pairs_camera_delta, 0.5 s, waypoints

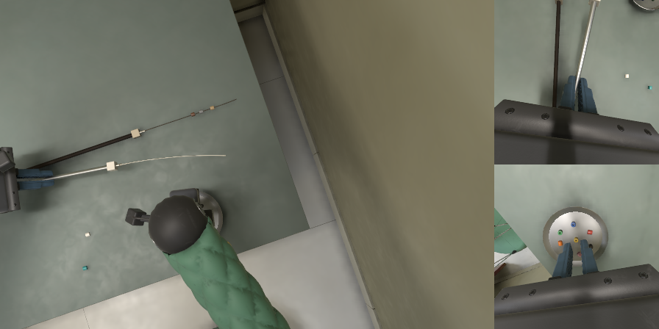R -104 107 873, -1 8 100, -12 -99 8, 15. L -386 27 851, 48 -1 88, 17 98 -8, 7. Camera 1677, 1 -8 -100

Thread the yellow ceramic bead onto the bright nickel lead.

R: position x=-1 y=+1 z=+18 rotation rx=-0.1 ry=+0.6 rz=+0.5 | L: position x=+0 y=+0 z=+0 grip=-7
